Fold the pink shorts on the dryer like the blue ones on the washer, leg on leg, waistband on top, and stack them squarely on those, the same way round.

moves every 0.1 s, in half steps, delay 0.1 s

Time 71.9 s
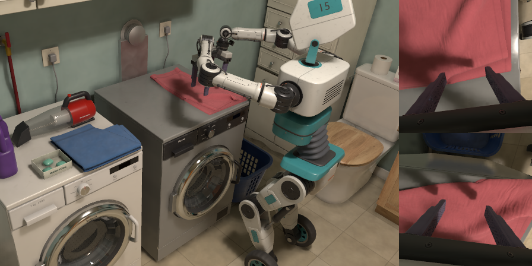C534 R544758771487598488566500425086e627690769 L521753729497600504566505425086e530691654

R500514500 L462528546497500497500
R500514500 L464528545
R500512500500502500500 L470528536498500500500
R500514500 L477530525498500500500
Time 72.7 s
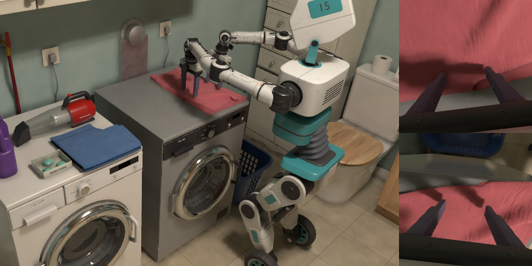C534 R544765771487598488566499425086e626694769 L511765742501600500566499425086e541699673

R498520501 L498520501
R498518500 L500516502
R500510500 L500508500500500500497
L500504500
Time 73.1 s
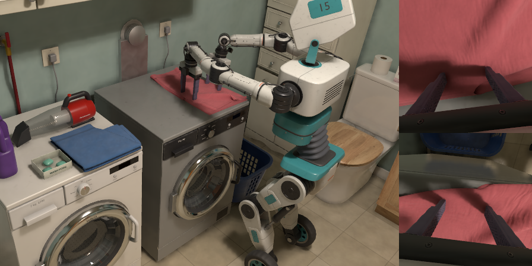C534 R543769771487598488566500425086e626695769 L510769742500600500566500425086e541700674

L500504500500500500500
hold
hold
hold
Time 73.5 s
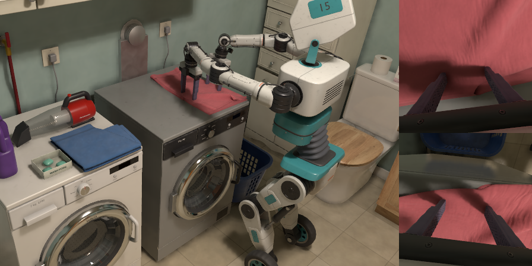C534 R543769771487598488566500425086e626695769 L510769742500600500566500425083e541700673

R500504500500500500497 L500504500
R500506500500500500490 L500506500500500500495
R500506500500500500490
R500506500500500500490
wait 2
